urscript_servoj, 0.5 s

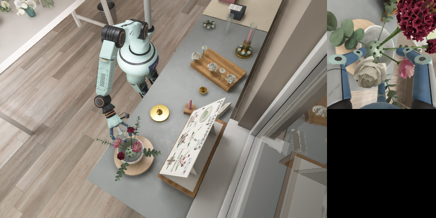R joints 77 50 86 92 40 -61, 286 -660 157, 69 -39 -61, -16 -90 40, 77, tips 0 -47 146, 40 23 146, -40 23 147. Torso joints 303. Base. Camera 760 -884 1236, -30 40 -87, 87 49 -7
servoj([1.3440, 0.8642, 1.5076, 1.6003, 0.6948, -1.0706])
rq_move(116)
set_thumb([0.000, -0.047, 0.146])
set_index([0.040, 0.023, 0.146])
set_middle([-0.040, 0.023, 0.147])
set_torso([0.303])
set_base([0.000, 0.000, 0.0000])

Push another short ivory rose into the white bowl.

servoj([1.3755, 0.8181, 1.5746, 1.5994, 0.7171, -1.0999])
rq_move(101)
set_thumb([0.000, -0.051, 0.146])
set_index([0.045, 0.026, 0.146])
set_middle([-0.044, 0.025, 0.147])
